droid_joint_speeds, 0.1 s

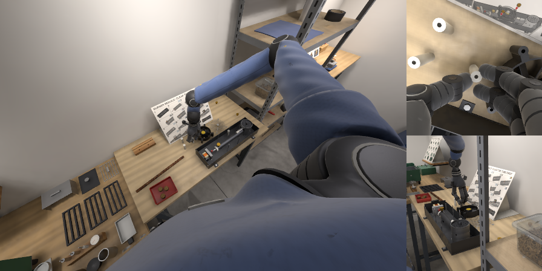R joints 85 39 -119 110 -57 -17 -146, 655 -192 898, 7 4 -100, 55 -84 0, 3, tips 0 -13 175, 15 15 179, -15 9 175. Torso joints 919. Base. Head -24 55. Camera 124 -36 1723, 52 -23 -82, -41 -91 0

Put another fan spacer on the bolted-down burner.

[0.11, 0.04, 0.05, 0.11, -0.11, 0.06, 0.08, 1.00, 0.000, 0.000, 0.000, 0.000, 0.000, 0.000, 0.000, 0.000, 0.000, 0.001, 0.000, 0.000, 0.00, 0.00, 0.00]
